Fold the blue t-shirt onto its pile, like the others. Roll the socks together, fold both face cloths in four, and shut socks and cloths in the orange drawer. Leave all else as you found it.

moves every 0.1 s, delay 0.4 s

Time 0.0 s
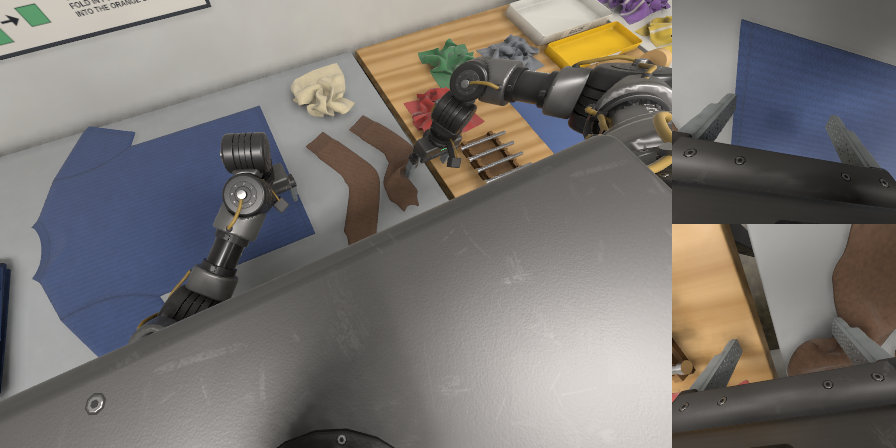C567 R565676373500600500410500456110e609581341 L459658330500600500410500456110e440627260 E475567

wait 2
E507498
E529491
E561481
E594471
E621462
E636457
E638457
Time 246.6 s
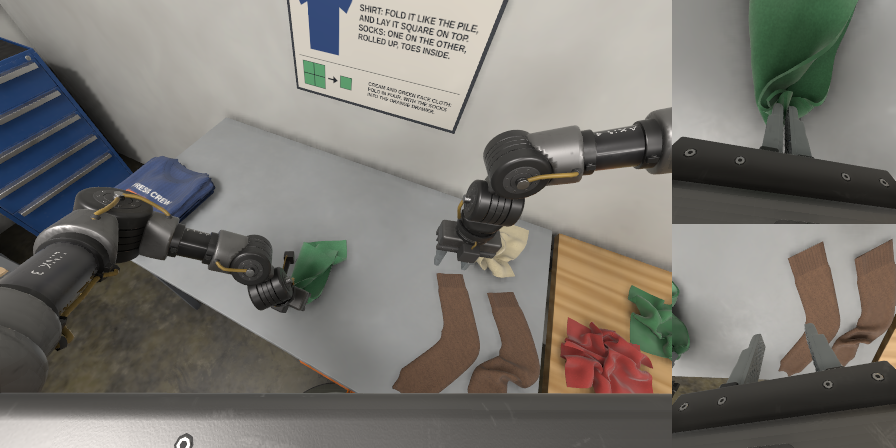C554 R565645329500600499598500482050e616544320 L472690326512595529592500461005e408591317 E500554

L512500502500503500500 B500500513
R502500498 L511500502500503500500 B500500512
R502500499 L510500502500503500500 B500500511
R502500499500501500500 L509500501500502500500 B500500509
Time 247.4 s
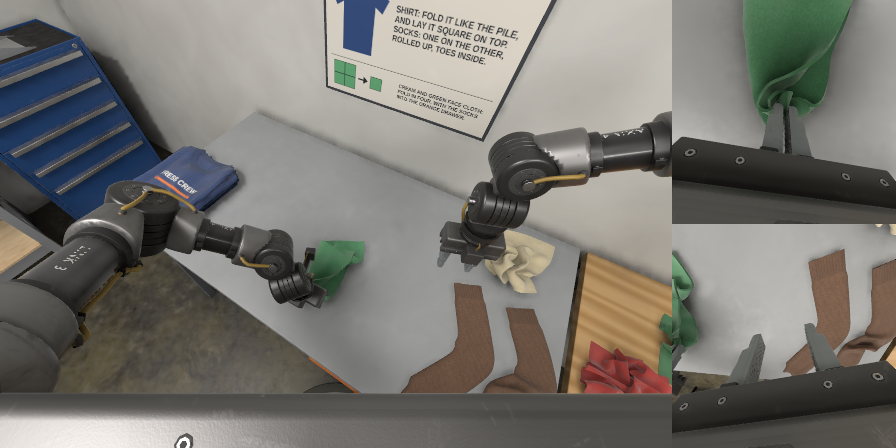C554 R567645328500600499598500481050e618544318 L484690328515595527587500451005e419591320 E500554

R502500498 L504500501500501500500 B500500502
R502500498500501500500 L503500500
R502500499 L502500500
R502499499 L502500500
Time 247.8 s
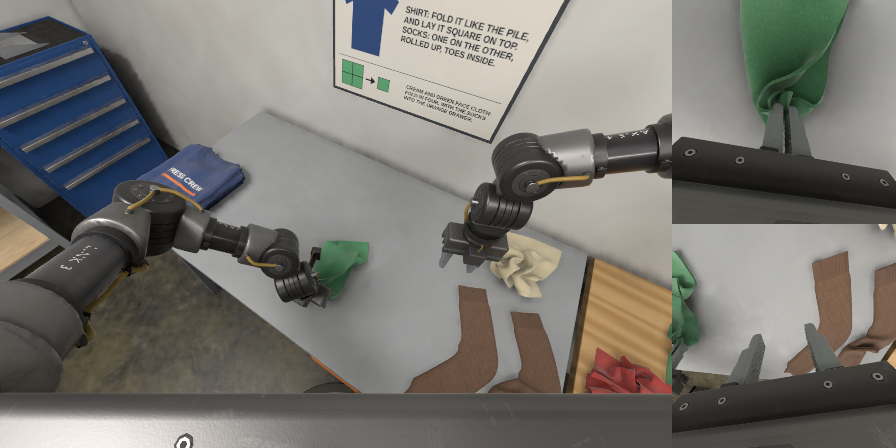C554 R568645328500600499598500480050e620544317 L487690329516595527585500448005e422591321 E500554

hold
hold
hold
hold
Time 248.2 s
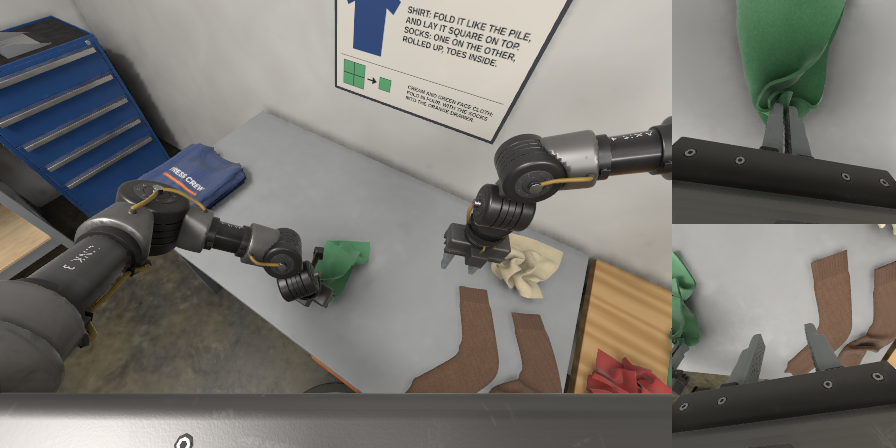C554 R569645327500600499598500479050e620545317 L488690329516595527585500447005e423591321 E500554

R500503500e500503500 L500499500e500501501
R500508500e500508500 Le499503503
R500512500e500512500 Le499505504
R500514500e500515500 Le499506504
R500516500e500517500 Le499506505
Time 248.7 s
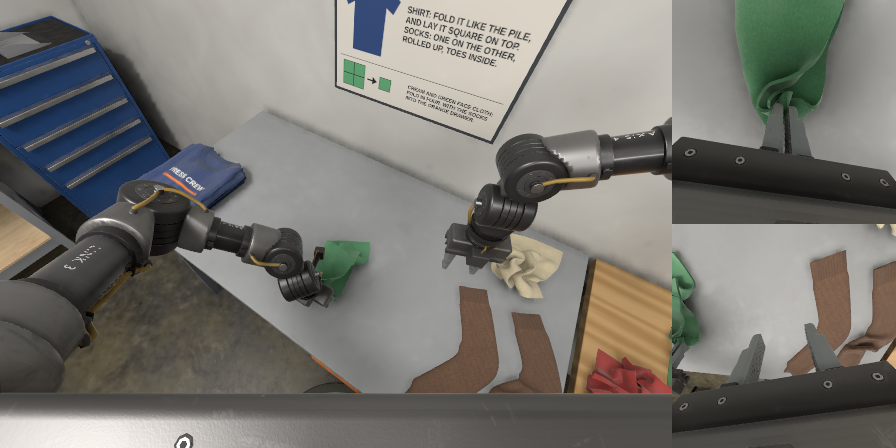C554 R569645327500600499598500479050e621544316 L489690329516595527585500447005e423591321 E500554

R500518500e500518500 Le499507505
R500517500e500517500 Le500507505
R500514500e500514500 Le500505504
R500510499e500511500 L500501500e501504503
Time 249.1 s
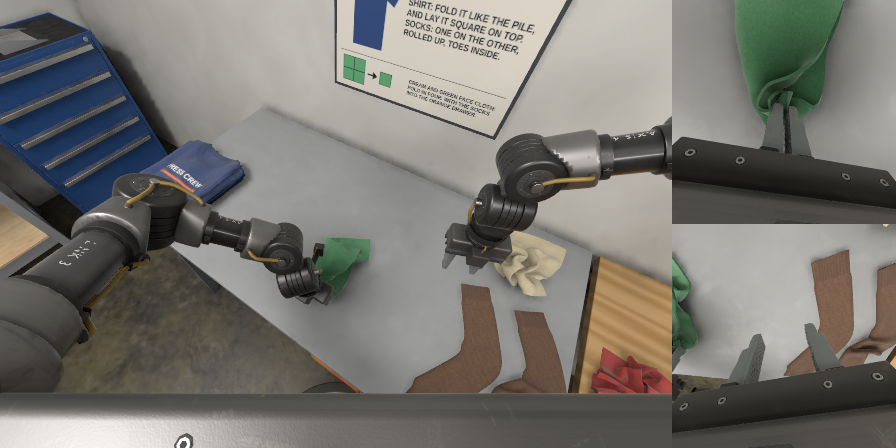C554 R569645327500600499598500479050e621544316 L489685329516595527585500447005e422588322 E500554

R500506499 Le500502502
R500503500
hold
hold
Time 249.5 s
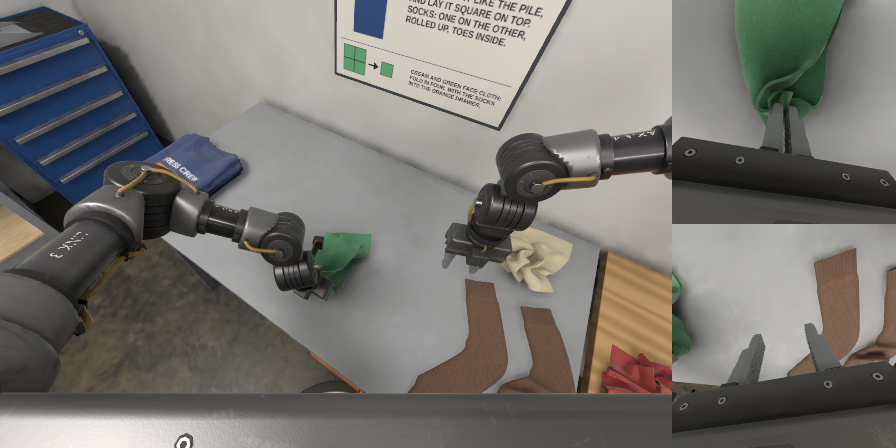C554 R569645327500600499598500479050e621545316 L489678329517595527585500447005e422584324 E500554

R493503507500498500500
R485506516500496500500
R477509525500495500500
R472511531501494500497
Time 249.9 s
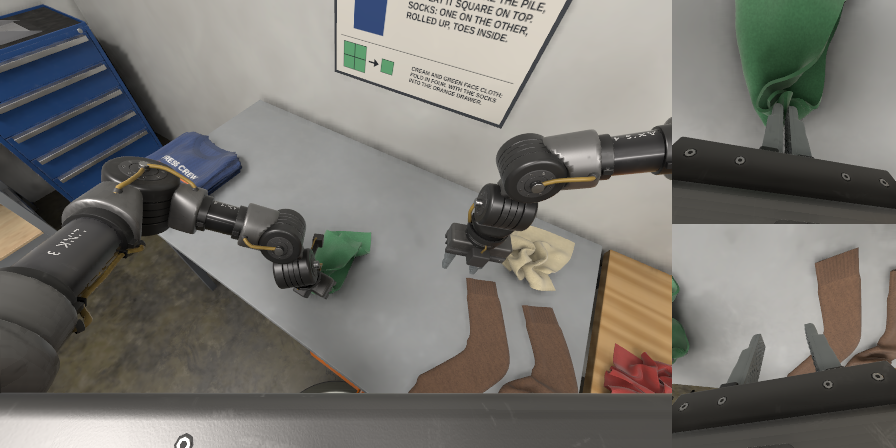C554 R569645327500600499598500479050e621544316 L489676329516595527585500447005e422582325 E500554

R469512533501493500500
R469512533501492500500
R471512532500493500500
R472512531501493500500
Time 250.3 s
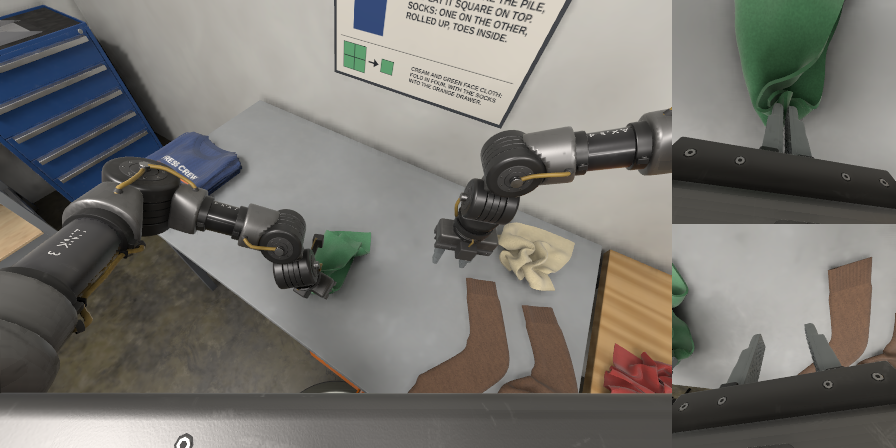C554 R563647333500600499599500484050e614546321 L489676329516595527585500447005e422582325 E500554

R474511528501493500500e465507511
R477509525501494500500e467504509
R482507520501496500500
R487505514501497500500
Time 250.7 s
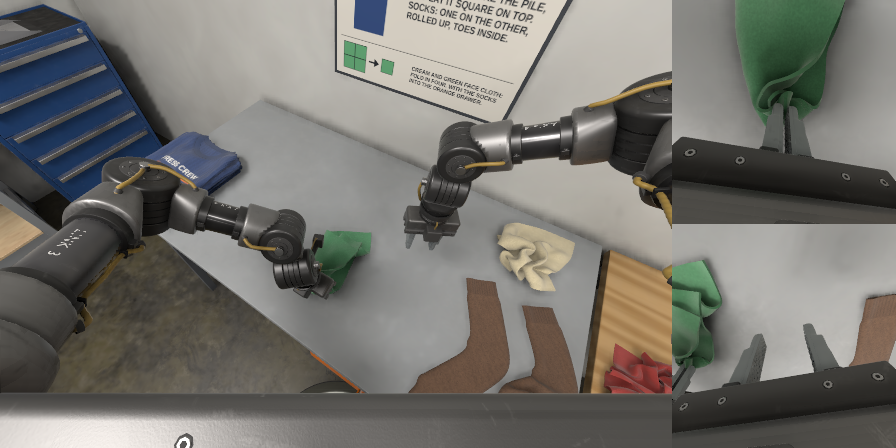C554 R550653347500600499600500495047e598551328 L489676329516595527585500447005e422582325 E500554

R493503507
hold
hold
hold
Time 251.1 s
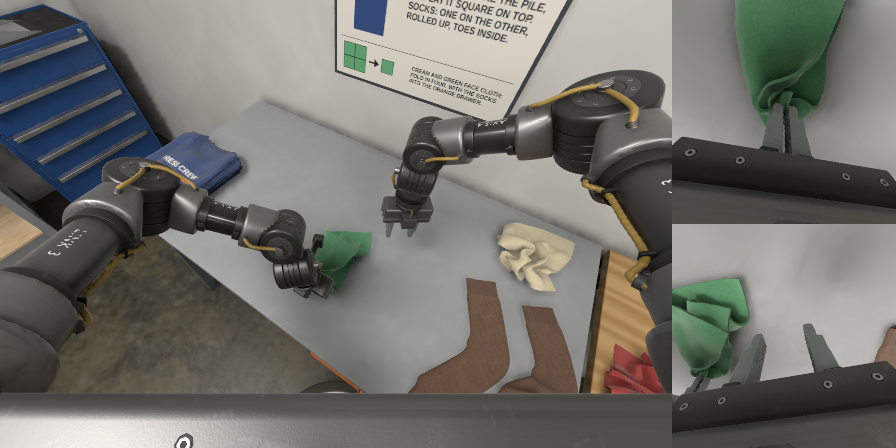C554 R540657358500600500600500504047e584553332 L489676329516595527585500447005e422583324 E500554

R496502501499497502497
R492506503498493505495
R489509504498489507500
R486511504498487508500
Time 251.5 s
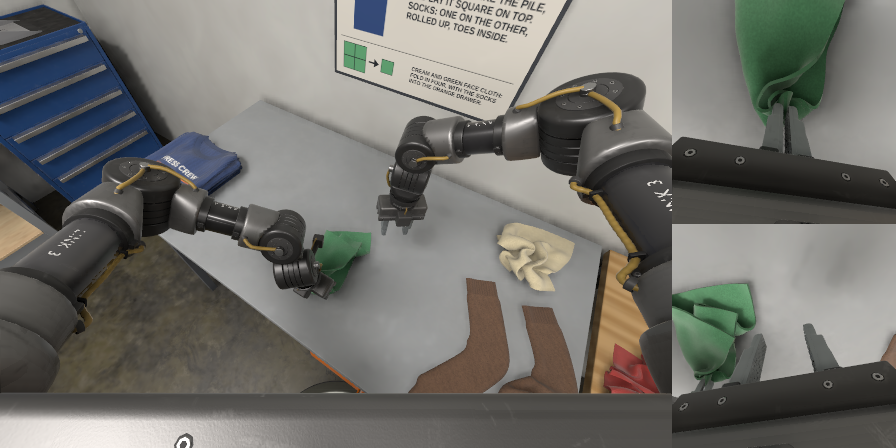C554 R538658360500600500600500505047e581554333 L489676329516595527585500447005e422583325 E500554

R485512504497487509500
R484512504497487510496
R484511505497486510500
R484511504497486509500
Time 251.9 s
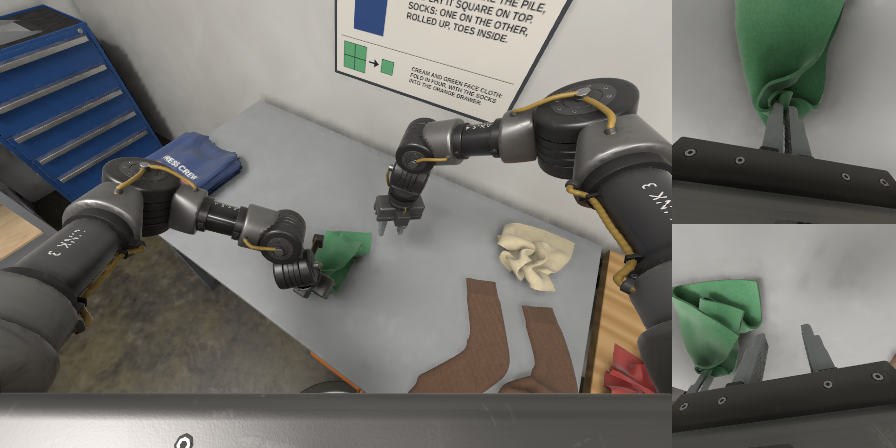C554 R535660361494600497599506515042e581556333 L489676329516595527585500447005e422583325 E500554

R485512504497486509500
R485512503497487509497
R486510503497488508500
R489509503498490507500
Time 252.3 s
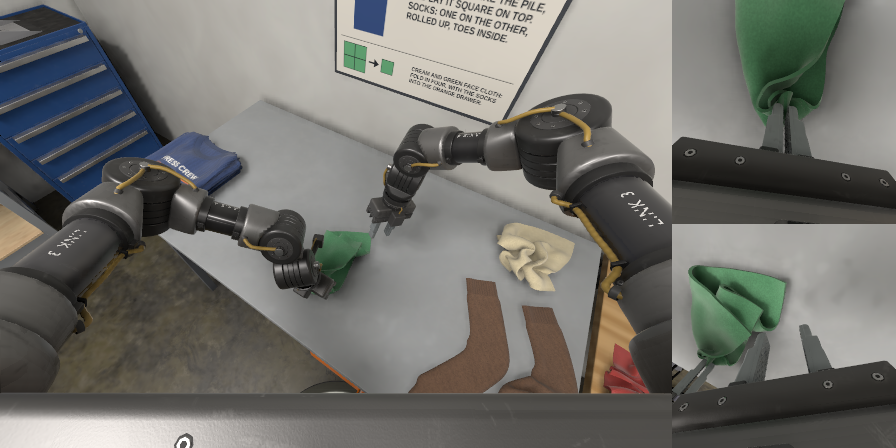C554 R528666363481598490592521534038e577562333 L489676329516595527585500447005e422583325 E500554

R492507503499492506500
R494505501499494504500
R496502501499497502500
hold
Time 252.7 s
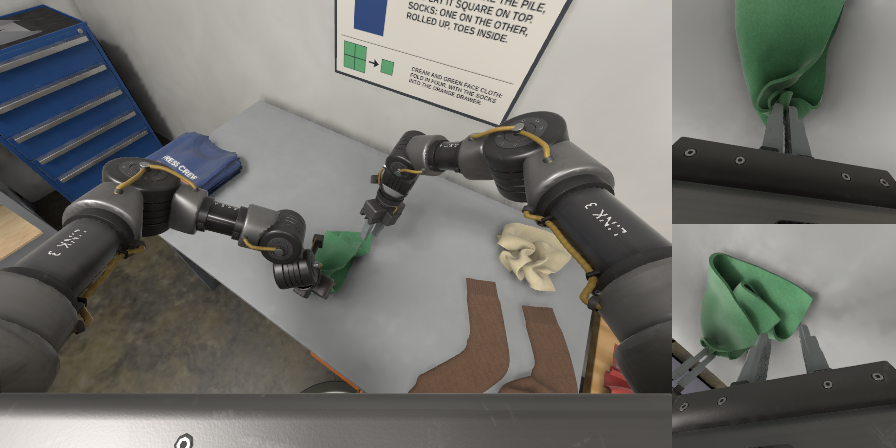C554 R521671364472594480579535550035e567568332 L489676329516595527585500447005e422583325 E500554

hold
hold
R499505498
R497509496
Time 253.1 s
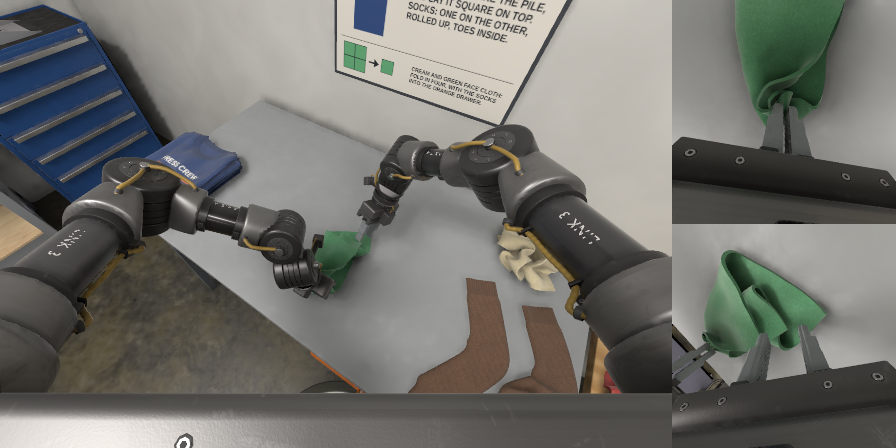C554 R519673365468591475572541556035e561572331 L489676329516595527585500447005e422583325 E500554

R497510495
R497508497
R498506498
R499505499
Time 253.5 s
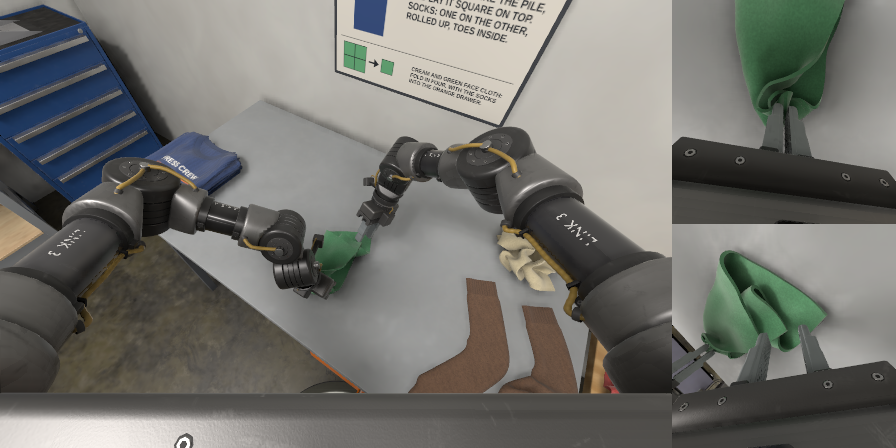C554 R518674364468591475572541556035e561573331 L489676329516595527585500447005e422583325 E500554

R499504500
hold
R500501499500500500497
R500500499
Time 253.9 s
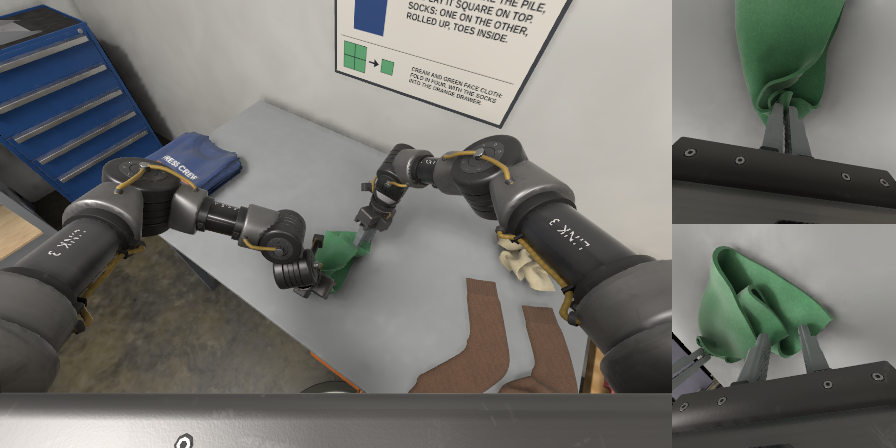C554 R517678363468591475572541556035e560576330 L489676329516595527585500447005e422583325 E500554

hold
hold
hold
hold
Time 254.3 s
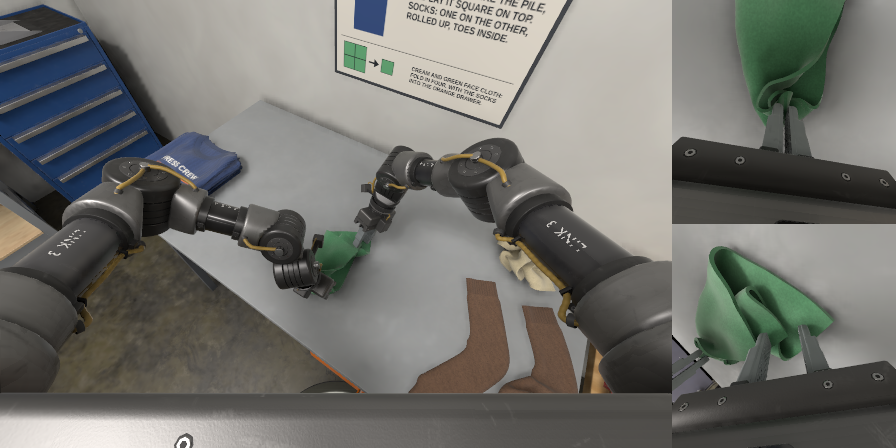C554 R517679363468591475572541556033e559577329 L489676329516595527585500447005e422583325 E500554

R499501500501500500496
R498501500501500500490
R497501499500500500500
R497501498499500500494
R497501498
R497501498500500500495
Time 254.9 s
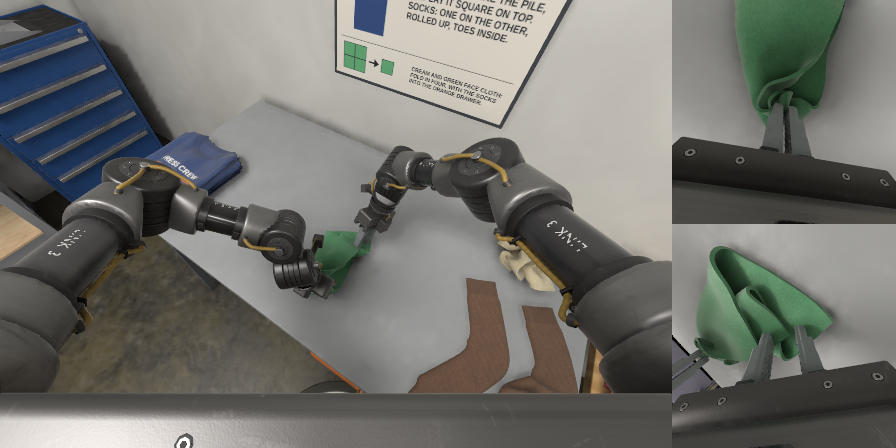C554 R517679363468591475572541556028e559577329 L489676329516595527585500447005e422583325 E500554

R498502498
R498501498500500500495
R497501498500500500495
R497501498
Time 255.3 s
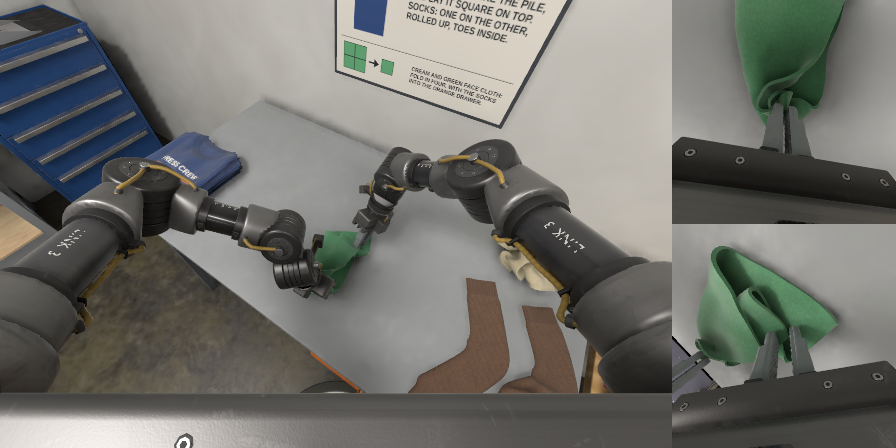C554 R516679362468591475572541556016e558577329 L489676329516595527585500447005e422583325 E500554

hold
hold
hold
hold
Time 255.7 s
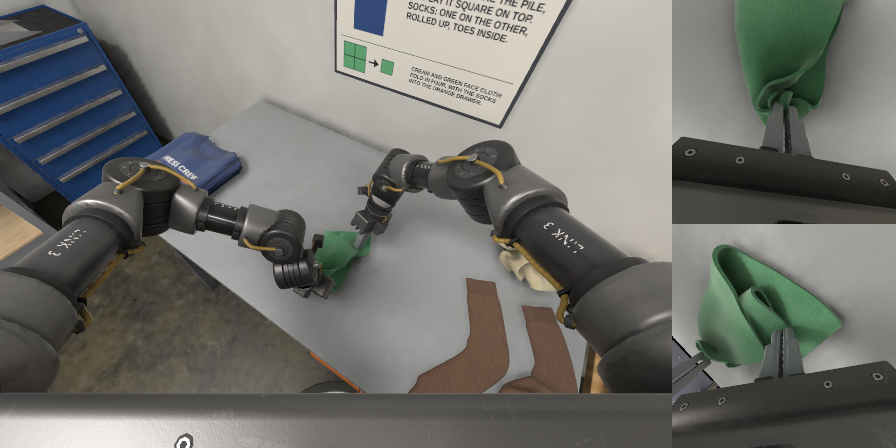C554 R515680362468591475572541556002e558577329 L489676329516595527585500447005e422583325 E500554

hold
R502489498500504500516
R503478497500509500521
R504479497501513501500
R505486495501516501505
R504490495500517501500
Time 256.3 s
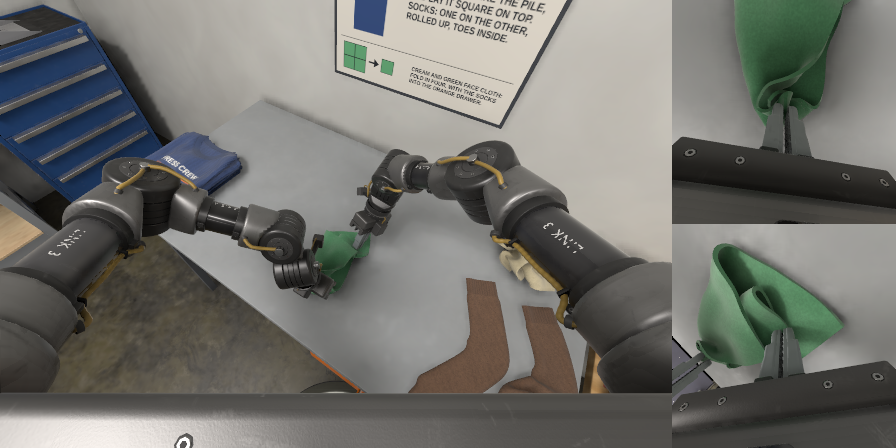C554 R514680361468591475573541555002e558578329 L489676329516595527585500447005e422583325 E500554

R503492494500518502504
R502495492501518502500
R502496492501518501504
R501496492501517501500
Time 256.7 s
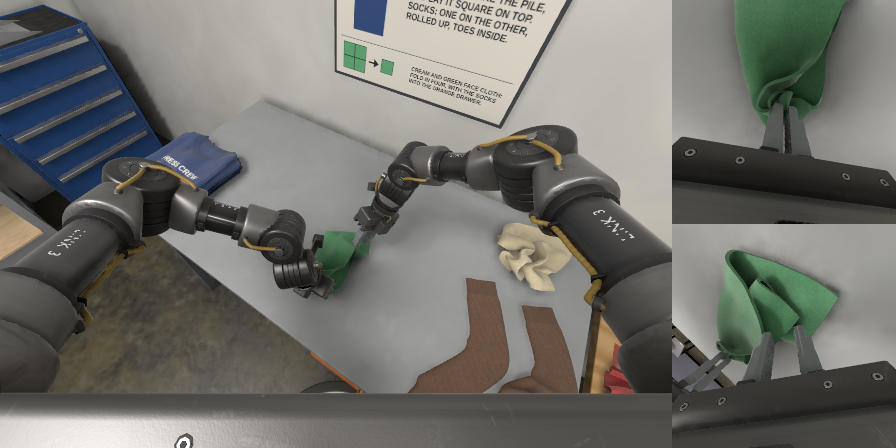C554 R516672360463591484582541540026e573571331 L489676329516595527585500447005e422583325 E500554

R501497492501517502500
R500498493500518502500
R500499493500518503500
R499500492500517503500
